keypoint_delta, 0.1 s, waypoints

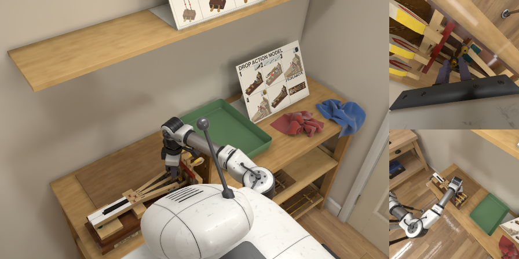R -65 1100 940, 0 100 0, -10 0 -100, 22. Base. Camera 2093, 1 68 73, 100 -1 0

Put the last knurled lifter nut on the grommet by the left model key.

R498470503500500497500499497 B500500500
